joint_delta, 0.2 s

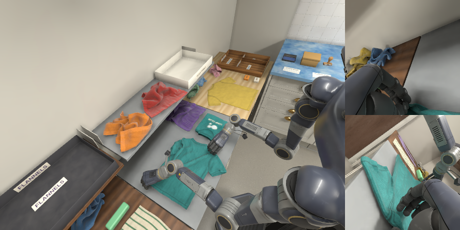R joints 15 2 0 82 62 -86 -116, 414 -105 26, 33 36 -87, -3 93 37, 27, tips 15 26 124, 21 68 125, 4 68 125, -13 69 121, -28 70 109. L joints 12 31 -27 58 -30 -55 62, 648 270 39, 19 14 -97, -79 -57 -24, 0, tips 13 -46 122, 21 -54 125, 4 -55 124, -12 -50 122, -27 -51 109. Torso joints 661. Base. Camera 250 497 978, 43 -56 -71, -84 -54 -8

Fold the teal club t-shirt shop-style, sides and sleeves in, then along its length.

R497491497540478504528506t500497500i500503500m500503500r500502500l500503500 L521482495512515545461500t503489496i499509496m500503499r500500500l500500500 B500500500
